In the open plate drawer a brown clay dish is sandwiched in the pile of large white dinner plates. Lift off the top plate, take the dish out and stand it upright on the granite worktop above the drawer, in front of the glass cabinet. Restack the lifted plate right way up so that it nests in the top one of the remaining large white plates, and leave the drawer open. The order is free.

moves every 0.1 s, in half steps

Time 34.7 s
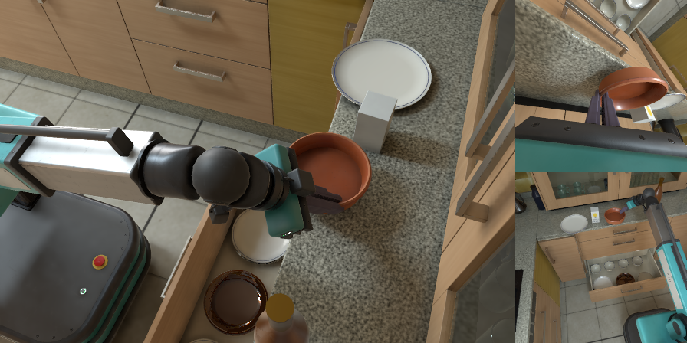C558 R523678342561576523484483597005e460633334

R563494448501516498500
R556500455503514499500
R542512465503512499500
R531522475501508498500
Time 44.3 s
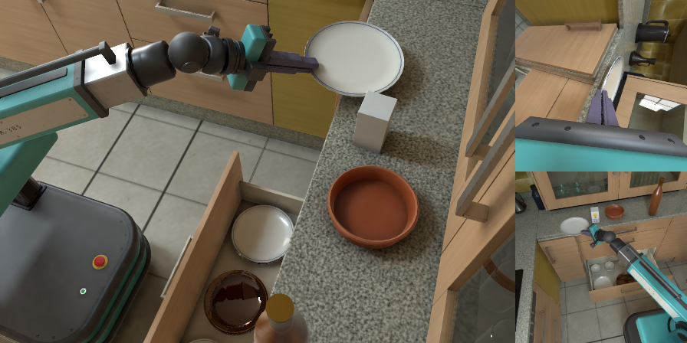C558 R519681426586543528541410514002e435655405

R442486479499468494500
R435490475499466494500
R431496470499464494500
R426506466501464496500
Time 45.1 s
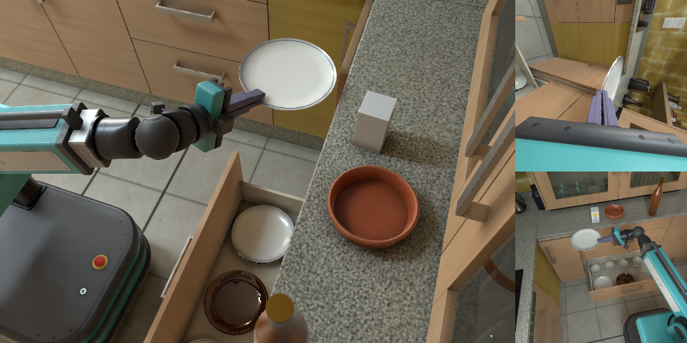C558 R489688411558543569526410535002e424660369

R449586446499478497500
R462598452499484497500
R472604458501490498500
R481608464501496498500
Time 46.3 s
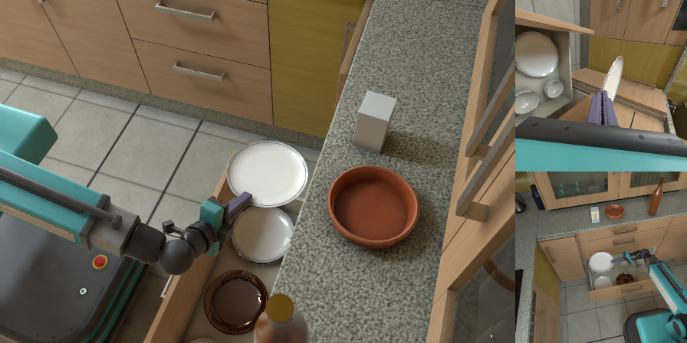C558 R479759391549546574519411542002e423716348

R496610483501494498500
R495610485501492498500
R497612486501492498500
R498612489501490498500
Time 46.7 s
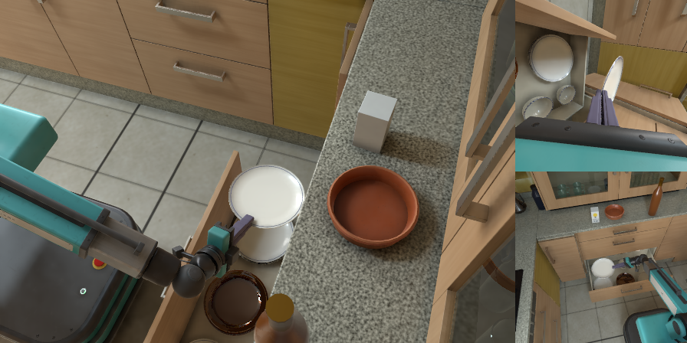C558 R478784388544547576517412545002e426737343

R497610491501488498500
R495610492501486498500
R494612494501484498500
R495612497501482498500
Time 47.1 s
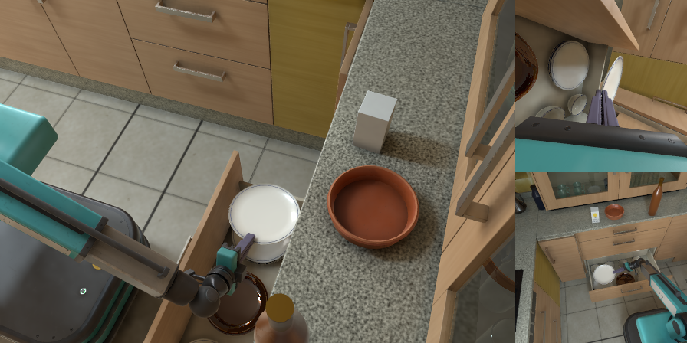C558 R478809387535548580512413548002e433759339

R494610501503482499500
R497606505503482499500
R497600508501484498500
R498586511501488498500
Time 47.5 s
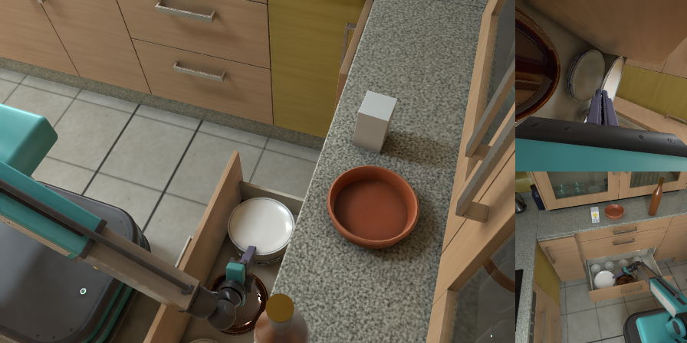C558 R477833388524550583505414550002e441780337

R497566512503494499500
R498548511
R500530507
R501522506
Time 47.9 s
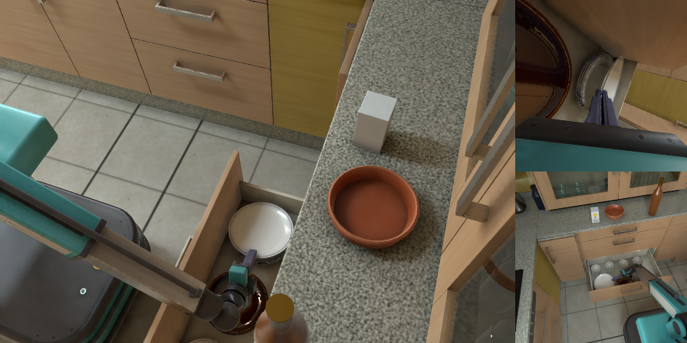C558 R477843390522550583505414551002e443791338

R498518506
R498518506506498499500
R501516506507498497500
R502512504507500497500
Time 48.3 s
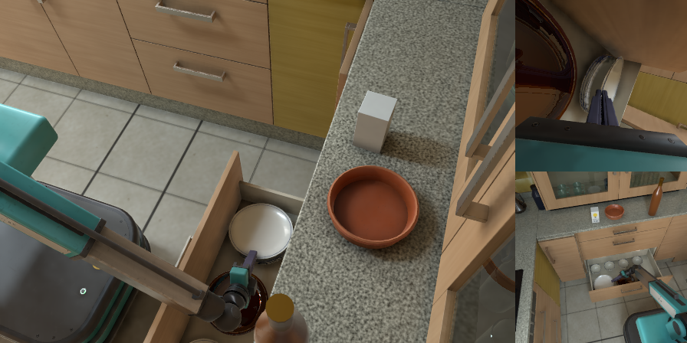C558 R477848391522549584504413550002e444796339

hold
R498496499506500499500
hold
R500496500
R500496500506500499500
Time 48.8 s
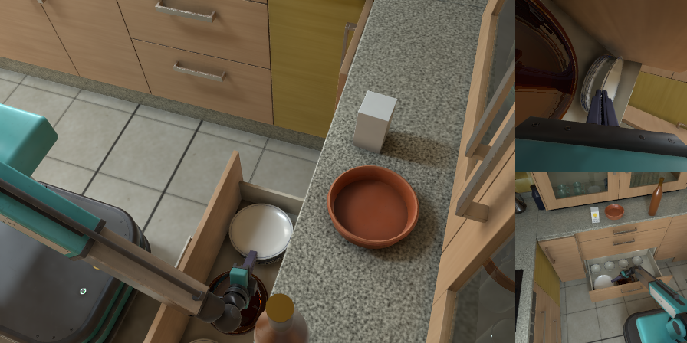C558 R477848391522549584504413549002e444797339

R499496502
R502500504
R503502507503500499500
R503504507
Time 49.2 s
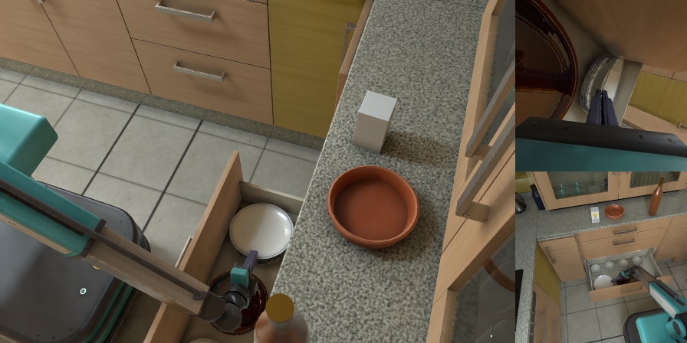C558 R477849392522549584504413549002e444798339

R503504507
R504506505
R502506504503502499500
R501506503
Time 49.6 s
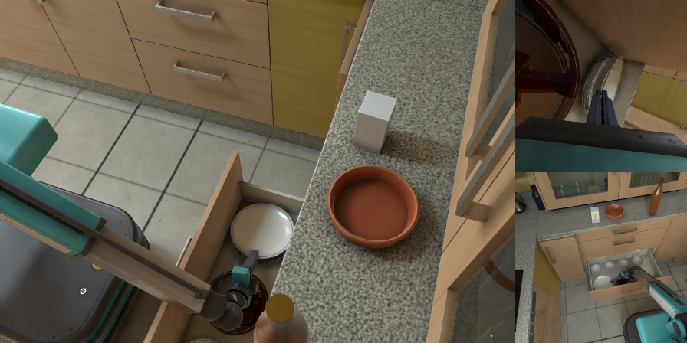C558 R478851393522550584505414550002e444799341

R499506502
hold
hold
hold
hold
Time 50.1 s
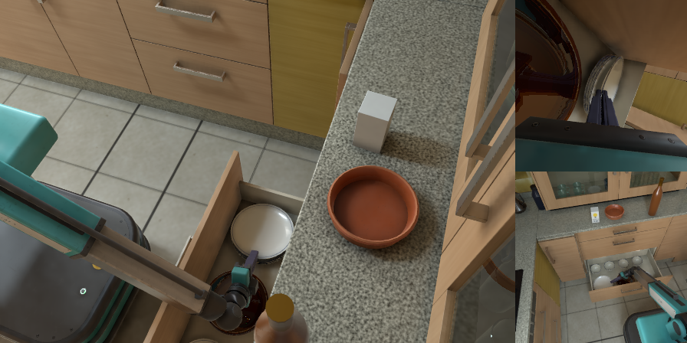C558 R477852393522549584505413550002e444801341

hold
hold
R502496501
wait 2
R500496500503500499511
R500498500499500502500
hold
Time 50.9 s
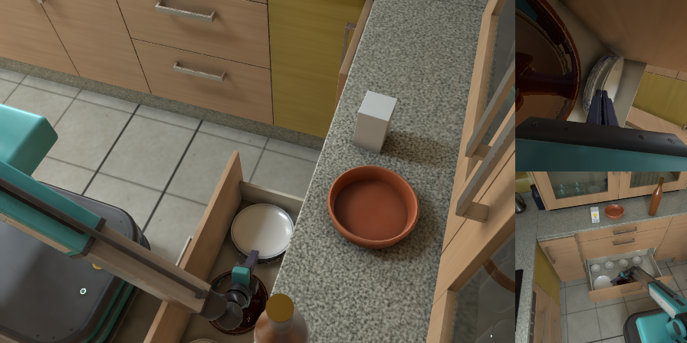C558 R478852393522550584505414550002e445800341

hold
hold
hold
R499496494
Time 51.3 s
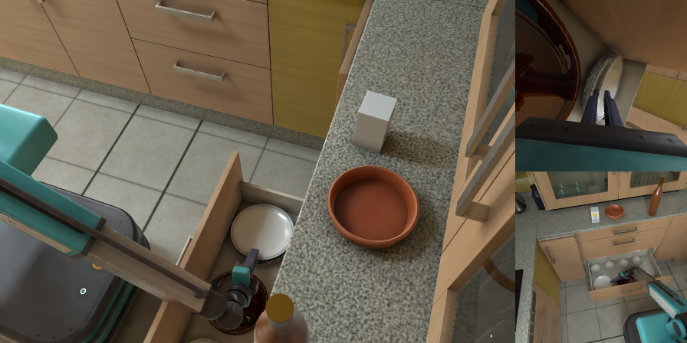C558 R478852393522550584505414550014e445800341

R496492488
R495490482
R495490482
R496490483
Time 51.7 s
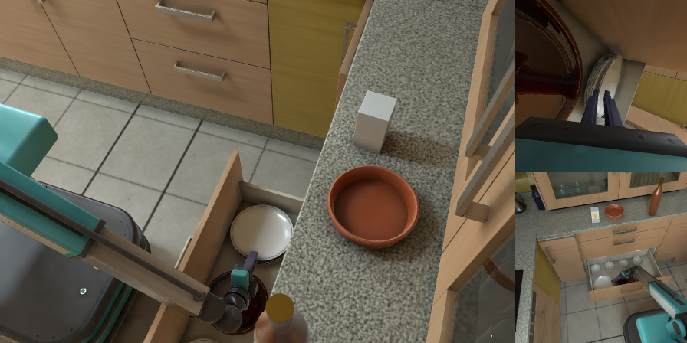C558 R477850390522550584505414550014e444799338

R495488485
R495482482
R495474482
R494460480
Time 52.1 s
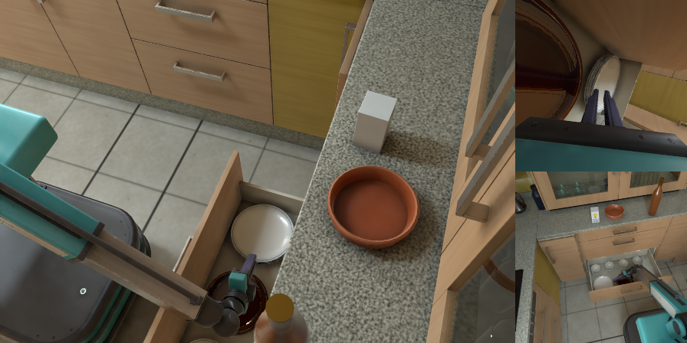C558 R476847387522550584506414550013e443795335

R494446480
R494434480
R495430482
R495438485
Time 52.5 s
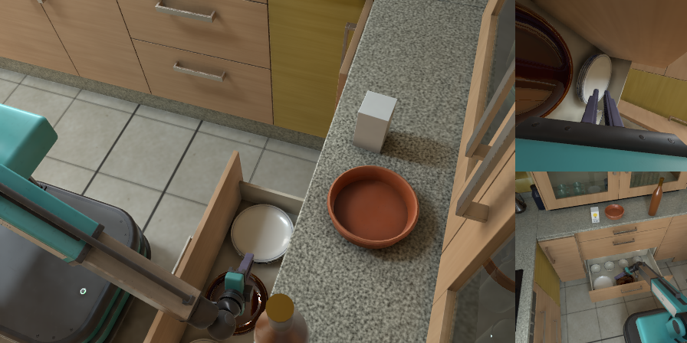C558 R475833382522550584506414550013e441783332

R496454488
R500474493
hold
R500500500
